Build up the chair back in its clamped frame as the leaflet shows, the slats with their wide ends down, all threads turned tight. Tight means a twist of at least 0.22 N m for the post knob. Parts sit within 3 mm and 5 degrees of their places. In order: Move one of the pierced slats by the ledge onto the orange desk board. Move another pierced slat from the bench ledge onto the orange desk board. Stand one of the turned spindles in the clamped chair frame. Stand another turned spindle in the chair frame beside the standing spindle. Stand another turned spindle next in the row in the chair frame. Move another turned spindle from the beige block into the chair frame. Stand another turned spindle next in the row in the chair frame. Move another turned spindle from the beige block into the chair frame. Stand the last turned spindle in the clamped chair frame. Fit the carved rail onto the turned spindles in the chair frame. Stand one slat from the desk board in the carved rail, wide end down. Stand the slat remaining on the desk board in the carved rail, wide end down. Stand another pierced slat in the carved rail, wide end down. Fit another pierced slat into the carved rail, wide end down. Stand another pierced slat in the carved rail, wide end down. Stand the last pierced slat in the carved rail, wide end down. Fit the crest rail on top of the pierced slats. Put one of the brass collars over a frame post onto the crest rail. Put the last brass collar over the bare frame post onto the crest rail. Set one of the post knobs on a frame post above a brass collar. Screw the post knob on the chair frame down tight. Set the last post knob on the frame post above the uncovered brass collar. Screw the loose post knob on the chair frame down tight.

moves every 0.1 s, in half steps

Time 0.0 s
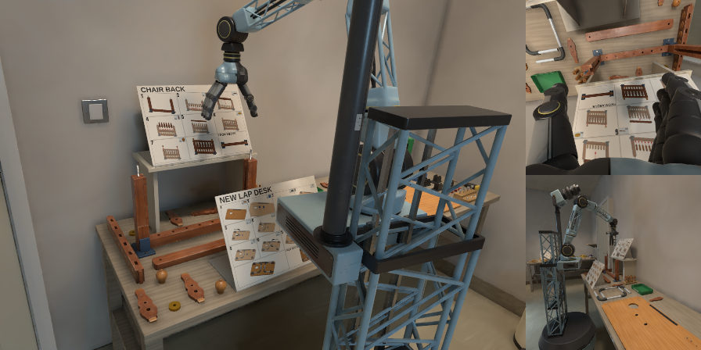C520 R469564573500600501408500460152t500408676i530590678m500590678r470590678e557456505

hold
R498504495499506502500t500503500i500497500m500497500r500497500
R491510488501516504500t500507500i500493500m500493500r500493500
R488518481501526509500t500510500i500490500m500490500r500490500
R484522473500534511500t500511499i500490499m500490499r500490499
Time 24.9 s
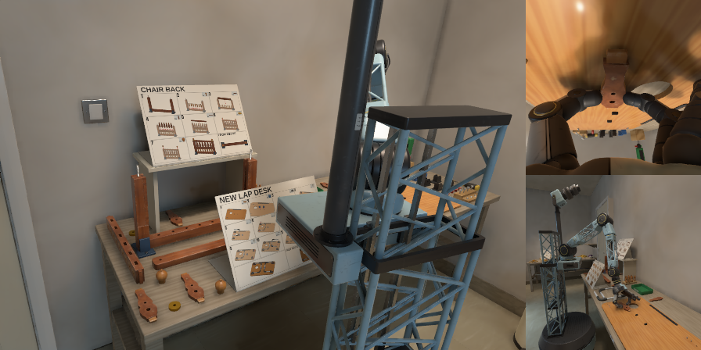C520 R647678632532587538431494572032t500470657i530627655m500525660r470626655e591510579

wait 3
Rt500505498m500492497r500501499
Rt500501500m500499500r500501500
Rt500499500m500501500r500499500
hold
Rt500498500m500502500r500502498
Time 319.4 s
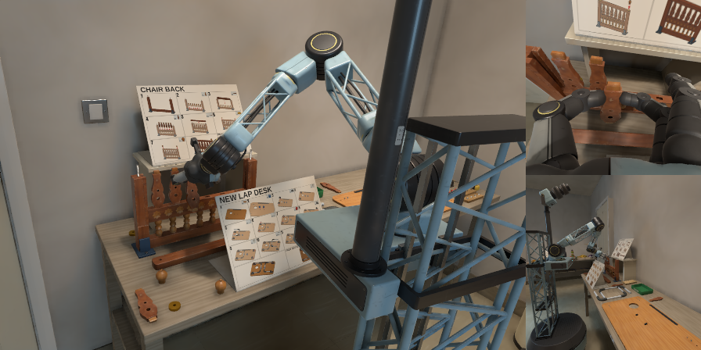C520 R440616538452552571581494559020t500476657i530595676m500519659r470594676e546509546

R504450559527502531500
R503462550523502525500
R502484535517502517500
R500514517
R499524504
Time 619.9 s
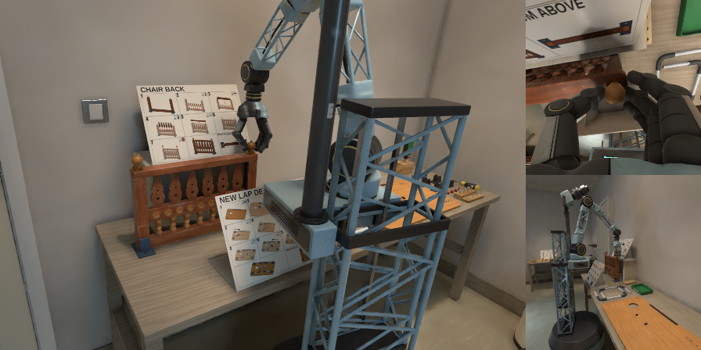C520 R489598587500600499593501536026t500476674i530531678m500526680r470531678e541454515

R502496505501524498500
R503496503500528500500
R502494501500528500500
R502494501500528500500
R504494501500528500500
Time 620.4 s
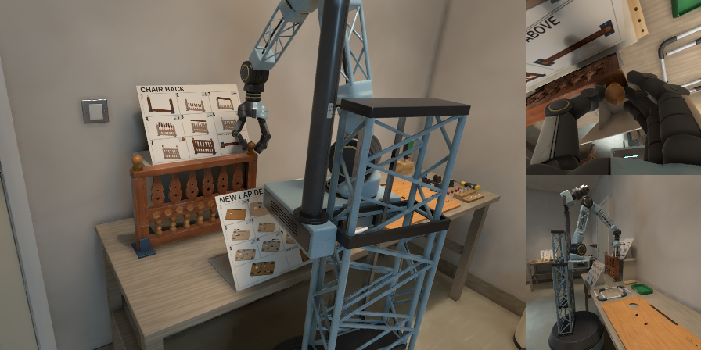C520 R489598587500600499599501511026t500476674i530531678m500525680r470531678e540454514

R504494501500528500500
R502494501501526498500
R503494503501516498500
hold
hold
Rt500499501m500497499
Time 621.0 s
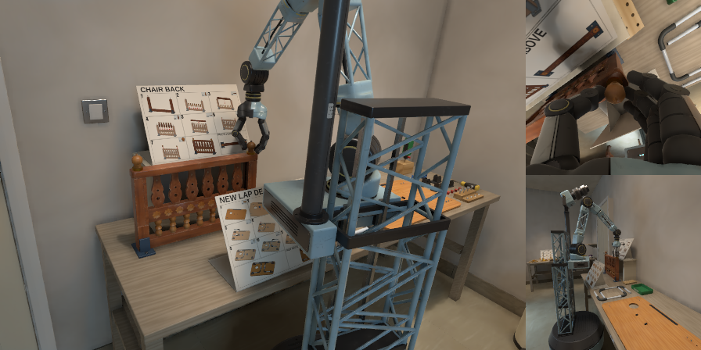C520 R489598587500600499600500497026t500476674i530531678m500525680r470531678e540454514

Rt500501500m500499500
Rt500499500m500501500
hold
Rt500501499m500501499
Rt500500499i500506502r500505502
Rt500494500i500546502m500505498r500545503
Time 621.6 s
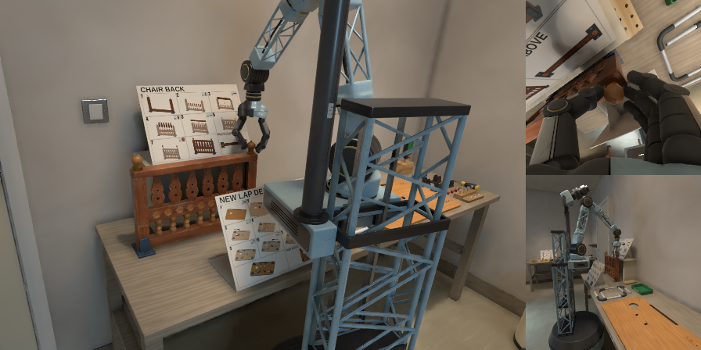C520 R489597587500600500600500497032t500472675i530532679m500528680r470532679e540454514

Rt500489501i500566495m500508498r500566495
Rt500488501i500567487m500505499r500568487
Rt500494501r500548482
Rt500499501i500526487r500526487
Rt500502501i500516490m500499500r500516489
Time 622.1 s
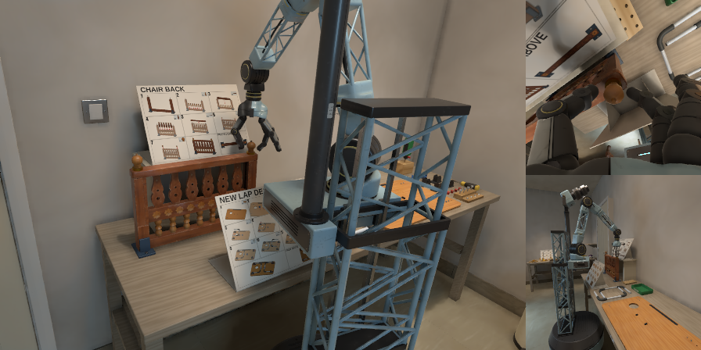C520 R490597587500600500600500497048t500462676i530608669m500534678r470612667e540454514

R500498500500494500500t500503500i500516489r500512491
R504494501500482500500
R504492499499464502500
R503496499499444502500i500503498r500502498
R502500501500432500500
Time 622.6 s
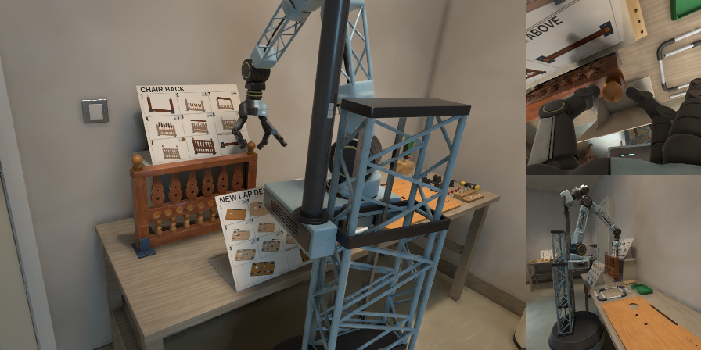C520 R490596587500600499597500523045t500465676i530624658m500533678r470624658e542454514

R499500502500428500500
R500500500499426502500
R501498498501426503500i500501499
R502500501502444501500
R500500500500474500500
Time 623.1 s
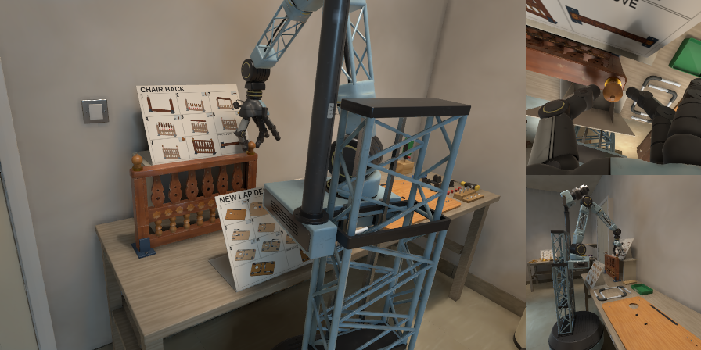C520 R490596587500600500563500577045t500465676i530623658m500533678r470625657e544454515

hold
Ri500502498
hold
R503500499t500503500m500496500
R503502499t500507500i500502498m500492500
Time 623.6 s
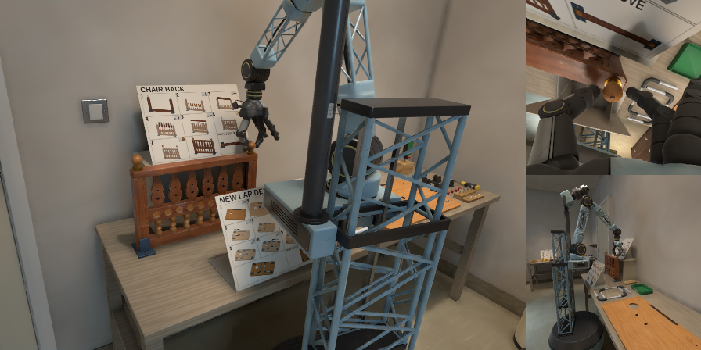C520 R490596587500600499562500579044t500465676i530623659m500532678r470625657e544454515

R503502499500502500500t500510500i500502498m500490500
Rt500506500m500494500
R501500498500504500500t500501500m500499499
R502500501500504500500t500506498i500501499m500489496r500497503
R502500501500506500500t500514495i500497502m500477491r500493506
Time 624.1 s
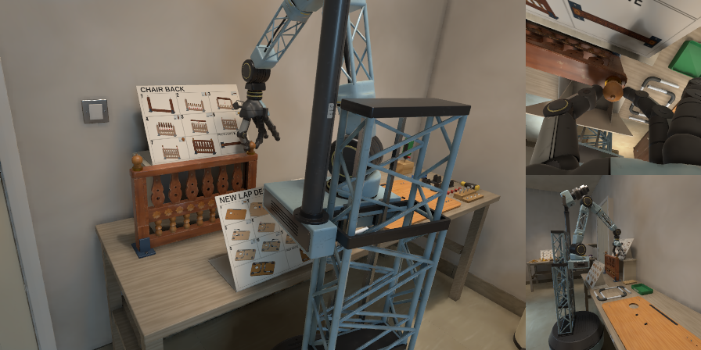C520 R490597587500600499563500577031t500470676i530622660m500525678r470624657e544454515

R500500500500508500500t500520493i500493505m500470488
R500498500500512500500i500492506m500472488r500492506
R500498500500520500500t500520493i500495504m500471488r500492506
R500498500500526500500i500498501r500492506
R500498500500528500500i500499500r500492505
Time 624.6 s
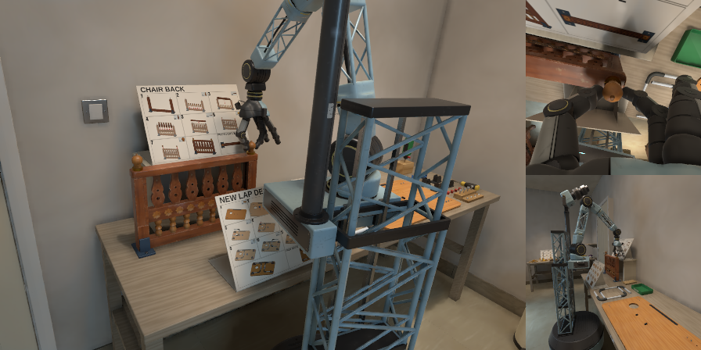C520 R490597587500600499574500567028t500472675i530609669m500523677r470613667e543454515

R500498500500526500500r500492505
R500498500500518500500i500495503r500492505
R502498501500512500500i500493504r500492505
R502498501500510500500i500493504r500493504
R500500500500498500500
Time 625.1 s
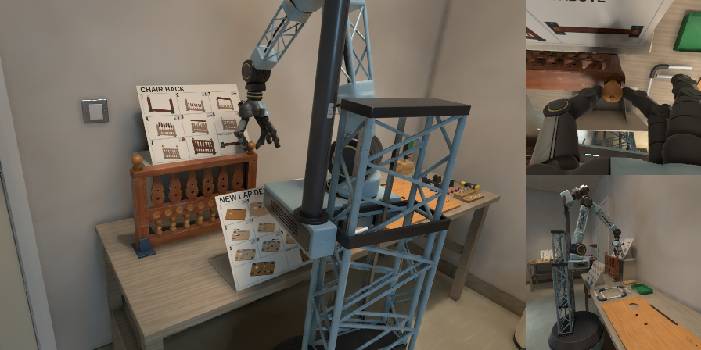C520 R490597587500600500583500555028t500472675i530602673m500523677r470601674e543454515

Ri500496502
Rr500498501
hold
Ri500497501r500498501
R500500500500502500500t500516494i500498501m500477491
Rt500506498i500501500m500491497r500500499
Rt500499500m500500501r500501500
Rm500501500
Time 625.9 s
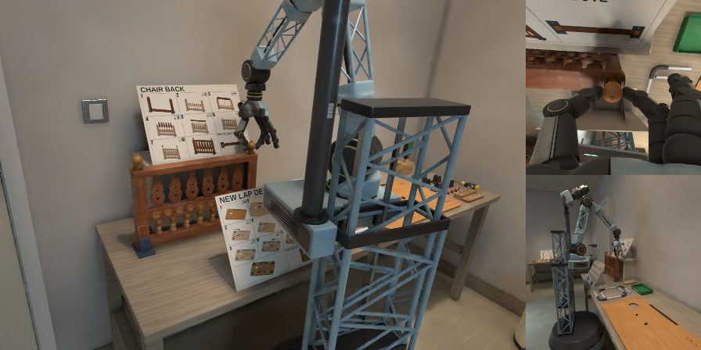C520 R490597587500600500582500557029t500471675i530599675m500524678r470598675e543454515

Rt500499500r500501500
Rm500500499
R502496501t500498500m500502500
R502480501t500493500i500507496m500508500r500507496
R500458500t500490500i500513492m500510500r500514491
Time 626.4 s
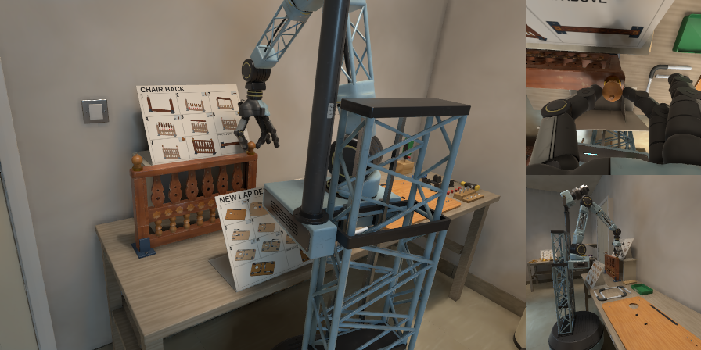C520 R490595587500600500582500557036t500468676i530600675m500527678r470599675e544453514

R500438500t500492500i500514491m500508500r500519487
R500426500t500497500i500513491r500518487
R500428500t500501500i500512491r500513490
R500436500i500511491r500508494
R500450500
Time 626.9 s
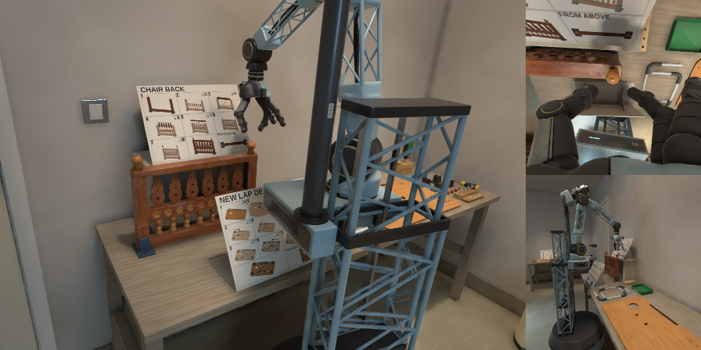C520 R491577587500600500582500557050t500462676i530620661m500535678r470622659e554451508

R500460500r500502498
R500478500i500502498
hold
Rr500504496
R500500500r500505496
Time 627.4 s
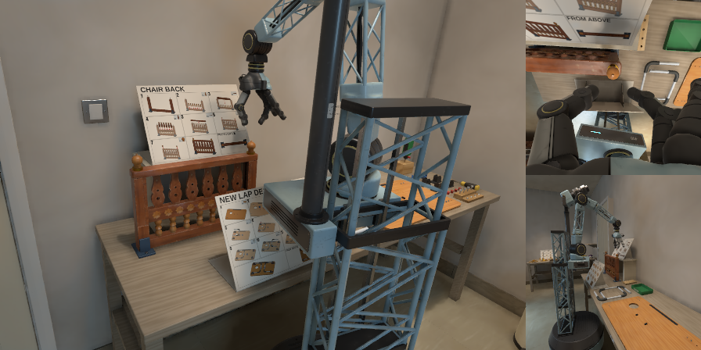C520 R490572587500600500582500557049t500462676i530624657m500535678r470620661e556451507

hold
hold
Rr500501499
hold
hold
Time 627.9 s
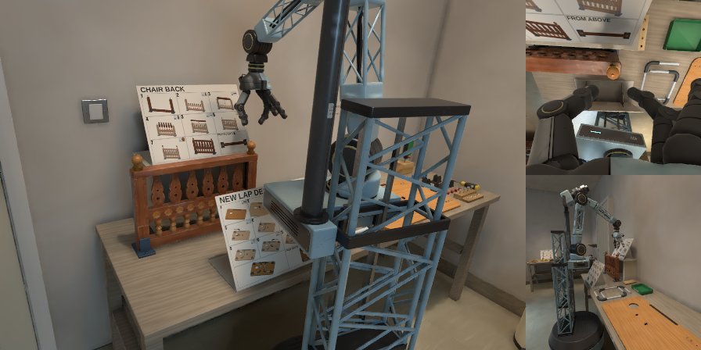C520 R491572587500600500582500557049t500462676i530624657m500535678r470625657e556451507

hold
hold
hold
hold
hold
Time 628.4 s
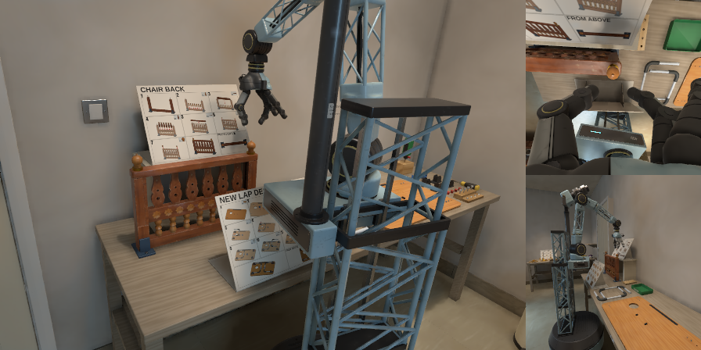C520 R490572587500600500582500557049t500462676i530624657m500535678r470625657e556451507

done
